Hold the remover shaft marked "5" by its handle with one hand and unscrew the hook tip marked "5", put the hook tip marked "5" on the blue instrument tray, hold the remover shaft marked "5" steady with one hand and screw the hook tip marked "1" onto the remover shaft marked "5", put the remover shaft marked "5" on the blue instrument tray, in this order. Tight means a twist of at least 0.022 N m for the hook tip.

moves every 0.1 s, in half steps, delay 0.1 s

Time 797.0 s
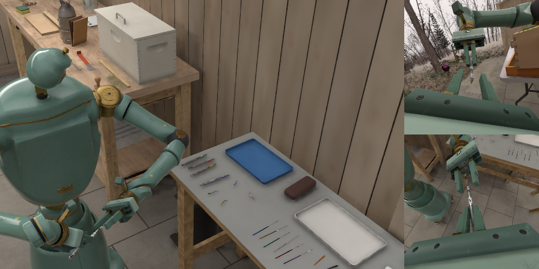C535 R420766491540574554590482460009e336741496 L425768504456492410421551534040e480763618

L500498500488498477500
L500498500470494438500
L499498502454490410500
L499498502448490399500
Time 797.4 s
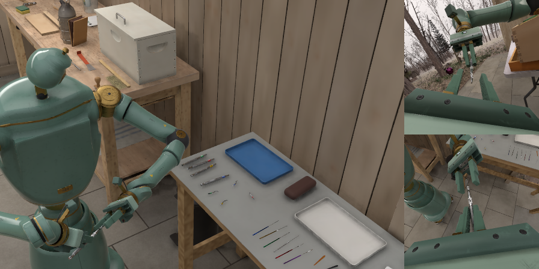C535 R420766491540574554590482460009e336741496 L425768503456492410439576523040e480764618

L499498502449490398500e500498500
L499498502450488396500
L499498502449488398500
L499500502449490398500
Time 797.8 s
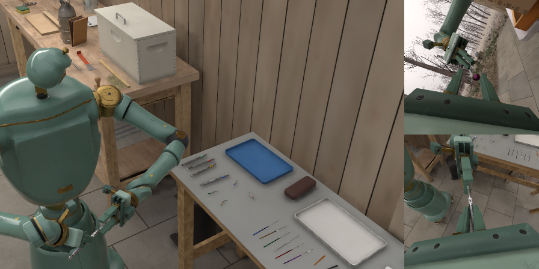C535 R420766491540574554590482460009e336741497 L425768504457492410508599487040e479765618

L500500500449490398500e501496498
L500498500449488398500e501496498
L499498502449488398500
L499498502450488396500
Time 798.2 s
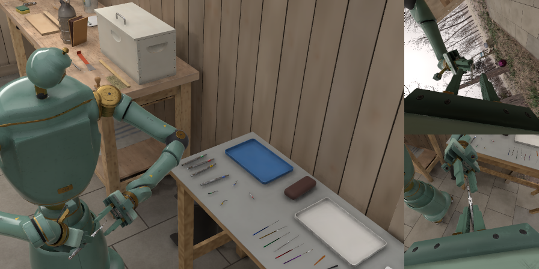C535 R420766491540574554590482460009e336741497 L425768504457491410572557460040e479765618

L499500502450490396500
L499500502449490398500e497506501
L500498500449490398500
L500498500449488398500e493516503
